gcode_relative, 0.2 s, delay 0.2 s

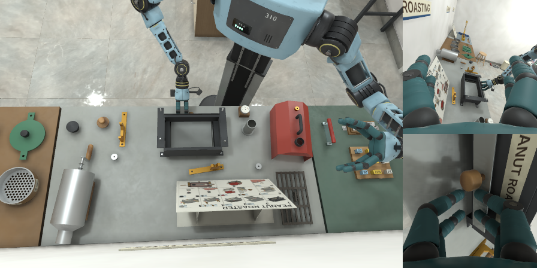R 312 -154 865, 61 35 -71, 62 35 71, 13, tips 19 -15 131, 19 14 131, -19 14 131, -19 -16 131. L 365 382 1355, 41 -91 -7, -85 -41 32, 112, tips 19 66 131, 19 -66 131, -19 -66 131, -19 66 131. Base. Camera 775 92 2026, -34 -10 -93, -46 88 8

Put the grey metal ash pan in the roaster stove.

T1 G91 G1 X-6.9 Y-4.9 Z4.6 A0.0 B0.3 C-0.2 S15.1
T2 G91 G1 X2.4 Y2.6 Z-16.7 A5.1 B3.2 C2.5 S91.8
T2 M100 (thumb) 0.0 -6.0 0.0
T2 M100 (index) 0.0 6.0 0.0
T2 M100 (middle) 0.0 6.0 0.0
T2 M100 (ring) 0.0 -6.0 0.0
